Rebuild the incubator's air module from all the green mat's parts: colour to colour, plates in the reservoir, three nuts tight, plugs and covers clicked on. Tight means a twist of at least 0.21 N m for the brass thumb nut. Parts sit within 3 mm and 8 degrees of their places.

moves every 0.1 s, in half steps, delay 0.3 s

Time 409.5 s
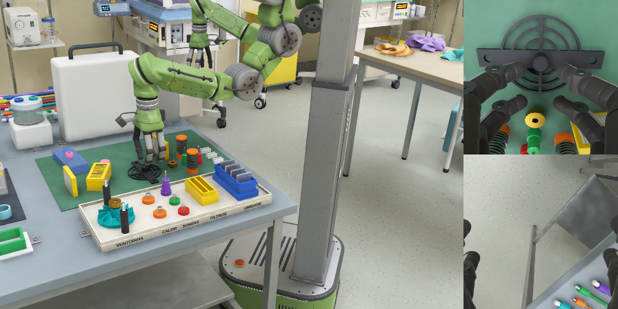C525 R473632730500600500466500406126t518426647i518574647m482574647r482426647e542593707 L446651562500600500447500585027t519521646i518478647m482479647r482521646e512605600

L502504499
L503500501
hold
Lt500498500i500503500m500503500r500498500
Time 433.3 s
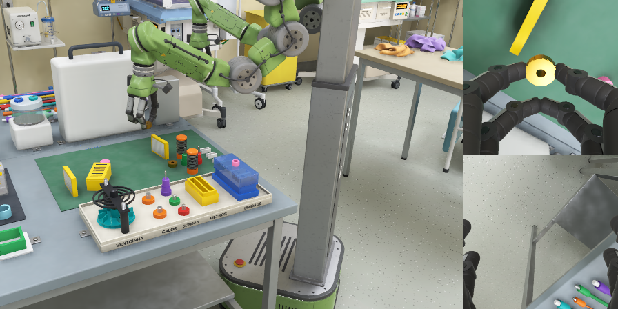C525 R473632730501600500466500406126t518426647i518574647m482574647r482426647e542593707 L437634588491600503474500403020t518518646i518482646m482495642r482505642e512600605

L496486403498396501500e465490468
L499488404498394501500e463486465
L498488403498394501500e461484459
L496488403498394501500e458480456
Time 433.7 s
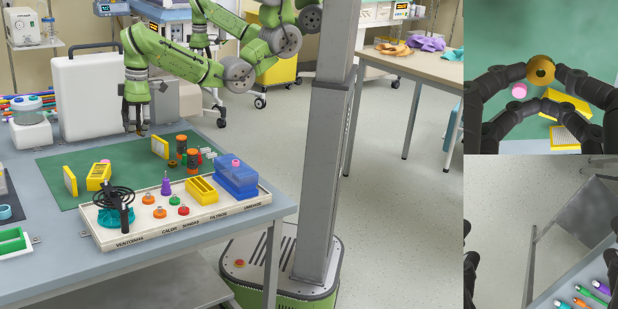C525 R473632730501600500466500406126t518426647i518574647m482574647r482426647e542594707 L435632566493600496552500414020t518518646i518482646m482495642r482505642e506598599

L496488403498394501500e458478450
L498486403498396501500
L498486403499396503500
L496486403499394503500
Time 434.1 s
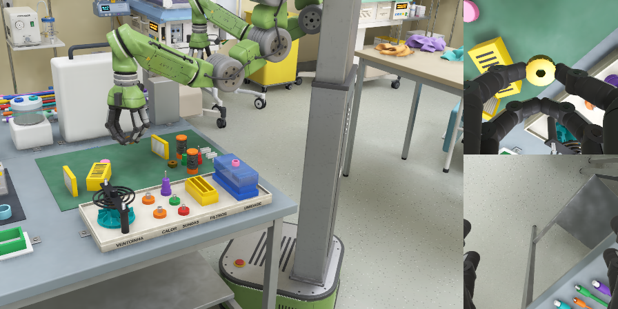C525 R473632730501600500466500406126t518426647i518574647m482574647r482426647e542594707 L434630545499600492598499479020t518518646i518482646m482495642r482505642e497595590

L496488403498394501500
L497494405498398501500
L498504413498408501500
L499518441499434503500
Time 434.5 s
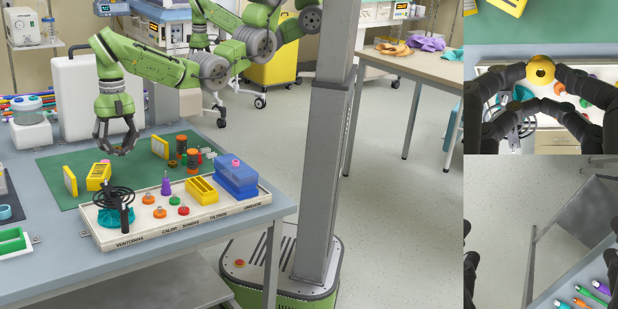C525 R473632730501600500466500406126t518426647i518574647m482574647r482426647e542594707 L433627523505600493583499556020t518518646i518482646m482495642r482505642e487590576

L501528468497462503500
L500518489496484501500
hold
L501498504
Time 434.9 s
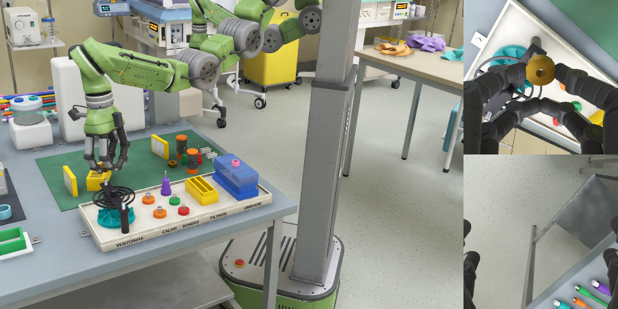C525 R473632730501600500466500406126t518426647i518574647m482574647r482426647e542594707 L433630506509600498537499593020t518518646i518482646m482495642r482505642e480584562

hold
L503500501501500502500
L505500502
L507502502503500501500
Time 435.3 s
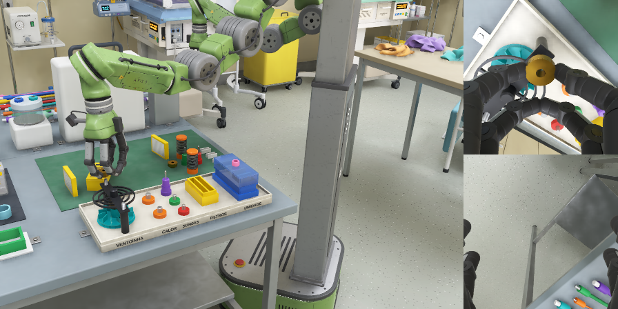C525 R473632730501600500466500406126t518426647i518574647m482574647r482426647e542594707 L432632506509600497533500594020t518518646i518482646m482495642r482505642e480585561

L505504502
L503506503
L501508504
L501510502
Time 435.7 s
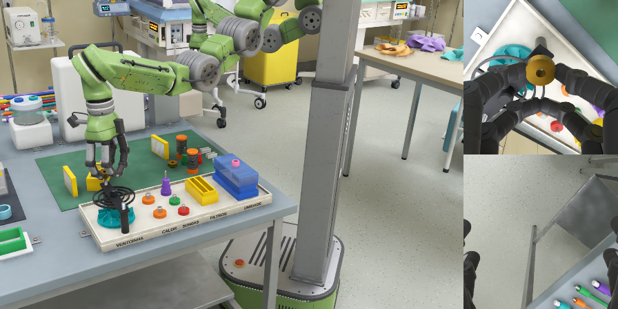C525 R473632730501600500466500406126t518426647i518574647m482574647r482426647e542594707 L433633506508600498533499594020t518518646i518482646m482495642r482505642e481586561

L503508501
L503508501
L503508501
L503506501
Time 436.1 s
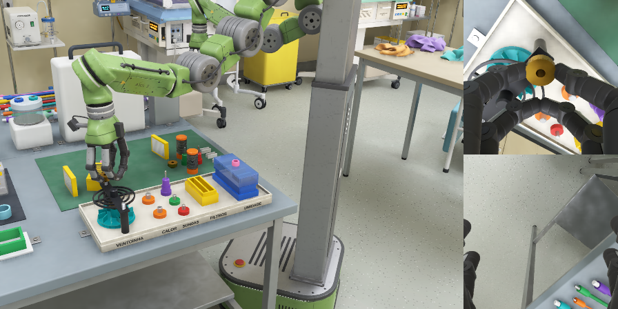C525 R473632730501600500466500406126t518426647i518574647m482574647r482426647e542594707 L433635506508600498533499594020t518517646i518481646m482495642r482505642e481586561

L503504503
hold
hold
L501502497500526500500
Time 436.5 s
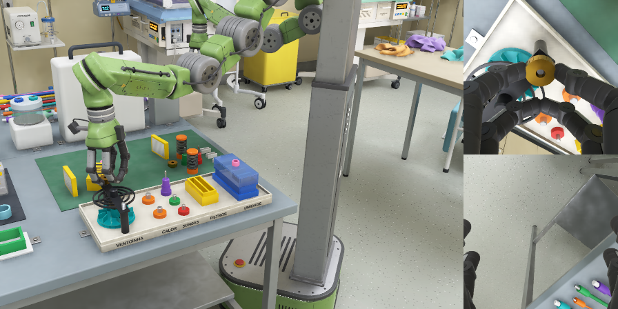C525 R473632730501600500466500406126t518426647i518574647m482574647r482426647e542594707 L433637506508600498533499594020t518517646i518481646m482495642r482505642e481587561

L500500496501556502500
L495500493501584502500
L493500492500606500500
L489500493497616499500
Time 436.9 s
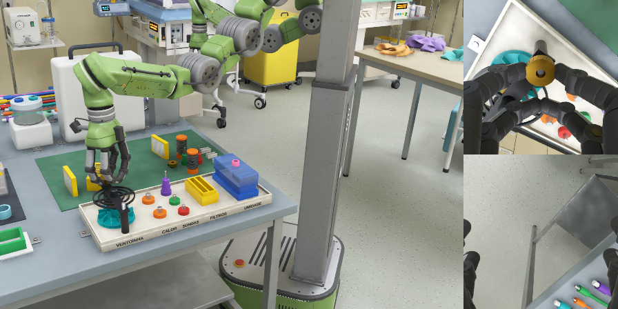C525 R473632730501600500466500406126t518426647i518574647m482574647r482426647e542594707 L433637505507600497545500589020t518517646i518481646m482495642r482505642e481587562

L486500497498618501500i500535481m500520488r500479488
L487500500500618500500
L486500503500618500500
L486500507498618501500
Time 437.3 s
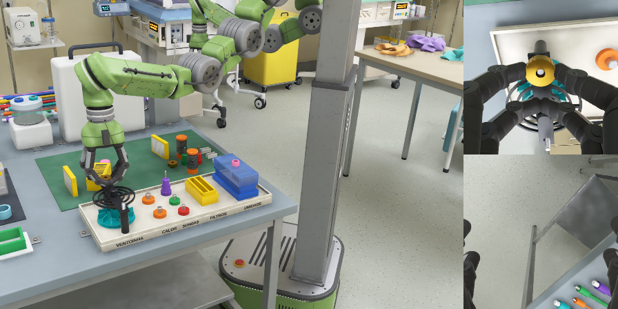C525 R473632730501600500466500406126t518426647i518574647m482574647r482426647e542594707 L430637503502600493595500531020t518517646i518481646m482495642r482505642e482587562

L489500510498618501500
L490500514498616501500
L493500515500616500500
L496500518500618500500
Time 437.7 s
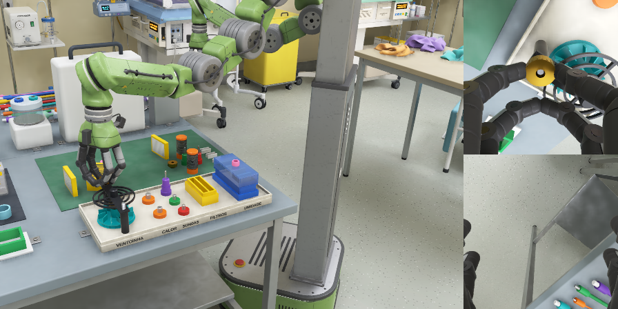C525 R473632730501600500466500406126t518426647i518574647m482574647r482426647e542594707 L426637503495600493584500445020t518517646i518482646m482495642r482505642e482586562

L499500520498618501500
Re498502501 L503500520498616501500e503482501
L507498519500616500500
L511500517500616500500
